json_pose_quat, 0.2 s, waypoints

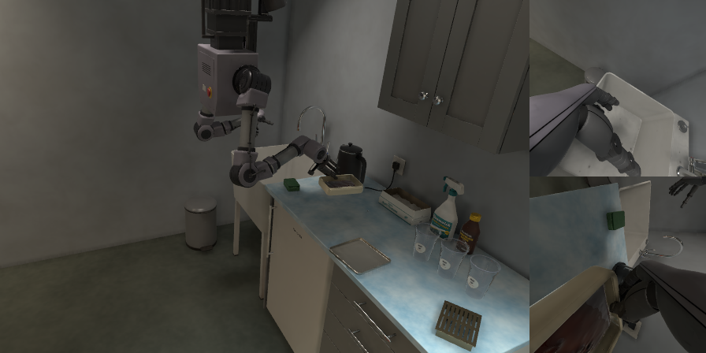R 421 -295 192, 73 -29 -62, 15 95 -27, 0, tips 16 42 124, 21 56 126, 5 53 124, -11 49 122, -29 50 109. L 387 406 209, 81 10 -57, 47 -70 54, 96, tips 15 12 123, 26 -105 124, 5 -106 125, -16 -106 122, -40 -102 103. Base. Camera -548 -1558 914, 40 81 -43, 91 -41 5
{"right": {"position": [0.421, -0.295, 0.192], "rotation": [0.409, 0.014, 0.899, -0.156], "gripper": 0.000, "thumb": [0.016, 0.042, 0.124], "index": [0.021, 0.056, 0.126], "middle": [0.005, 0.053, 0.124], "ring": [-0.011, 0.049, 0.122], "little": [-0.029, 0.050, 0.109]}, "left": {"position": [0.387, 0.406, 0.209], "rotation": [0.136, 0.808, 0.364, 0.442], "gripper": 0.096, "thumb": [0.015, 0.012, 0.123], "index": [0.026, -0.105, 0.124], "middle": [0.005, -0.106, 0.125], "ring": [-0.016, -0.106, 0.122], "little": [-0.040, -0.102, 0.103]}, "base": [0.000, 0.000, 0.000]}

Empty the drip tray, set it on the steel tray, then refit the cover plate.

{"right": {"position": [0.420, -0.295, 0.193], "rotation": [0.409, 0.013, 0.899, -0.157], "thumb": [0.020, 0.074, 0.107], "index": [0.019, 0.032, 0.115], "middle": [0.005, 0.045, 0.120]}}
